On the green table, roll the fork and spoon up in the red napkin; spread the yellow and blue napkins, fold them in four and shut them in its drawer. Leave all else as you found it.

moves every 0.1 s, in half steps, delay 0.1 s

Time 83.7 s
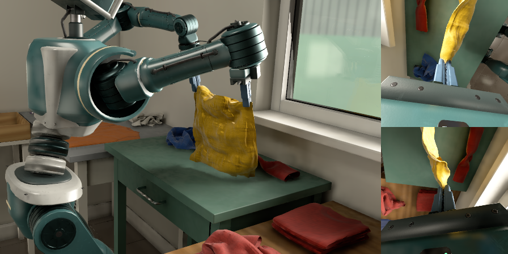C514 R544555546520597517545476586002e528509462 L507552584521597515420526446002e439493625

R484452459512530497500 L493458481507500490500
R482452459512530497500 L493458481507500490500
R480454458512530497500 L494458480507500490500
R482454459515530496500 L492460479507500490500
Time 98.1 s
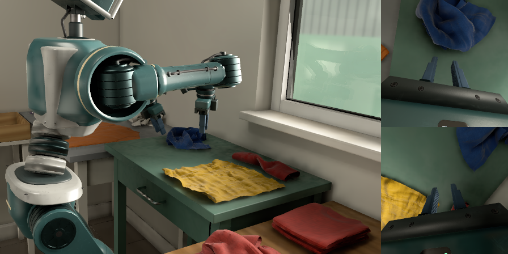C514 R515592607498599516532486594029e524530525 L475604637535591523556500417032e393527656

R507510528506532511500
R506512529506532511500
R504512528508532512500
R507512528508532512500
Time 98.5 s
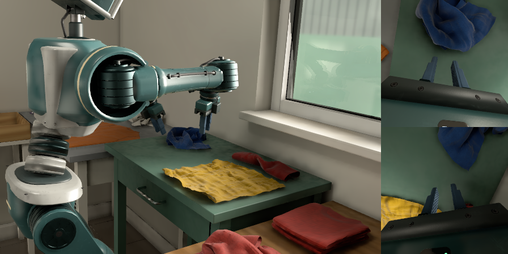C514 R516595613493598521554486583029e522534527 L475604637535591523556500417032e393527656

R505514527508532512500
R504516528508532512500
R504514528508532512500
R505514527508532512500
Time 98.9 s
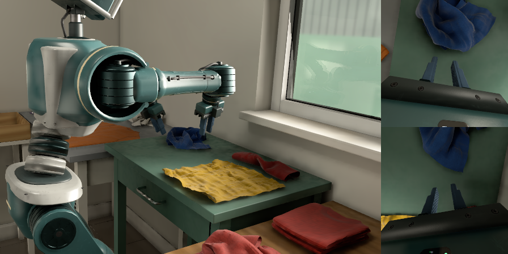C514 R517597618490596527571488570029e521537529 L475604637535591523556500417032e393527656

R505516527508532512500
R505518527508532512500
R503518526507532514500
R503516528507532514500
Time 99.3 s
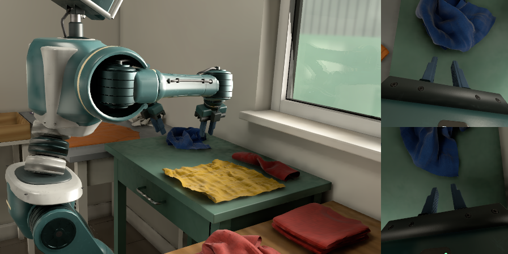C514 R518601625488593535587493548029e519541531 L475604637535591523556500417032e393527656

R503516528508532512500
R503518526507530510500
R502524525504520506500
R501530527
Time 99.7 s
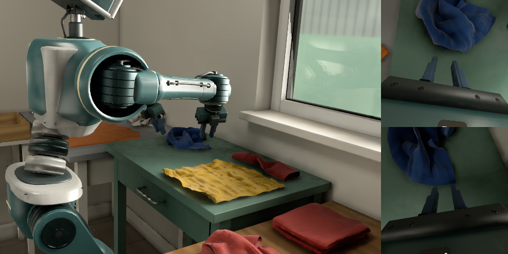C514 R519605630489590542596499527029e516545534 L475604637535591523556500417032e393527656

R500534529
R498536528
R499534522
R500532513
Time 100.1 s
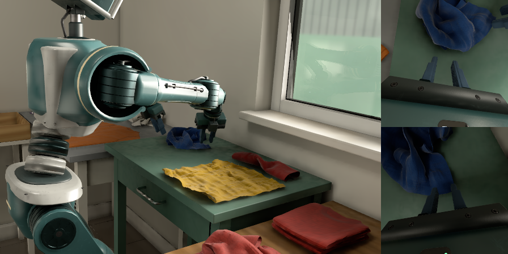C514 R519612636488590542597500526029e508550541 L475604637535591523556500417032e393527656

R501526507
R501520503
R500514500
R500510500
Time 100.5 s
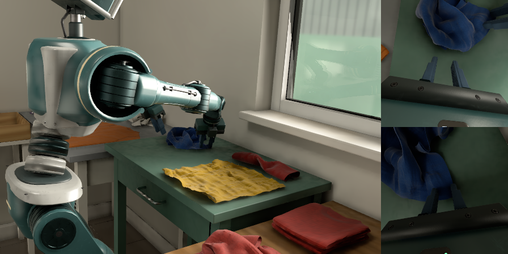C514 R519617637489590542597500526029e505552543 L475604637535591523556500417032e393527656

R500508500
hold
hold
R500506500500500500495
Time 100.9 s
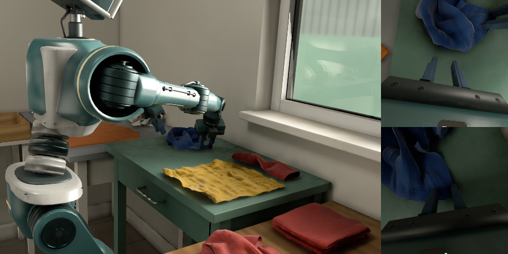C514 R519617638489590542597500526029e504553544 L475604637535591523556500417032e393527656

R500504500500500500490
hold
R501504498
hold
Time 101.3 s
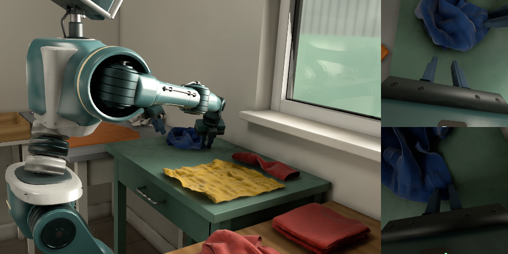C514 R519617638488590543597500526019e505553543 L475604637535591523556500417032e393527656

hold
hold
R501504498498500499494
hold
hold
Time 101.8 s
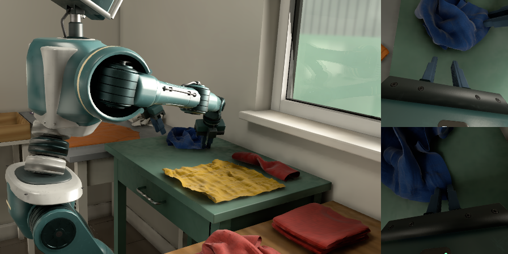C514 R519617638489590542597500526013e505552543 L475604637535591523556500417032e393527656

hold
R501504498500500500497
R501504498500500500497
hold
hold
